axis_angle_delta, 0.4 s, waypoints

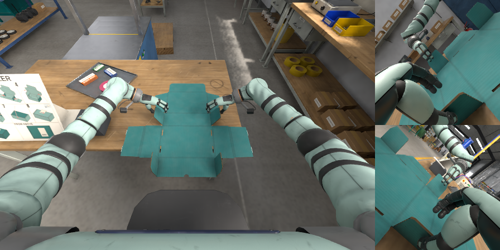R 534 -129 869, 0 33 -94, 1 94 33, 45, tips 13 10 105, 18 68 105, 4 68 105. L 535 132 871, 0 -33 -94, 1 94 -33, 45, tips 12 -10 104, 18 -67 105, 3 -68 105. Base. Head 0 52. Camera 109 0 1402, 55 0 -84, 0 -100 0

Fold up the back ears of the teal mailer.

right position: 0.1 6.2 -0.3; rotation: -1.00 0.03 0.00 6.7; gripper: 4.4; thumb: 0.0 0.2 0.0; index: 0.1 0.0 0.0; middle: 0.0 0.0 0.0
left position: 0.0 -6.0 -0.5; rotation: 1.00 0.03 -0.01 6.2; gripper: 4.4; thumb: 0.0 -0.1 0.1; index: 0.0 0.1 0.0; middle: 0.0 0.0 0.0
base: 0.0 0.0 0.0
head: -0.2 -0.2
